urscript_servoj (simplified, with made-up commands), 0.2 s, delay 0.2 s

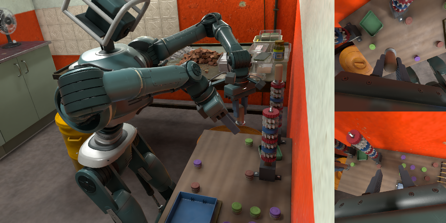R joints 128 42 -117 123 -97 55 61, 466 -101 305, 52 23 -82, 40 -92 0, 42. L joints 111 37 -114 105 -76 75 23, 448 150 211, 1 -1 -100, -64 -77 0, 27. Torso joints 384. Base. Camera 597 -815 741, -38 80 -46, 92 37 -12
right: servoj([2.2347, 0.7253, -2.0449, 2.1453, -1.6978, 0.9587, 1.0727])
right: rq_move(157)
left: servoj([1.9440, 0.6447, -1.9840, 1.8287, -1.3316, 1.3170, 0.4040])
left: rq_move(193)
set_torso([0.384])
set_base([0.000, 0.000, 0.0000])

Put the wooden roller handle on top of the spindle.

left: servoj([2.0115, 0.5386, -1.8536, 1.5992, -1.2049, 1.5113, 0.0430])
left: rq_move(207)
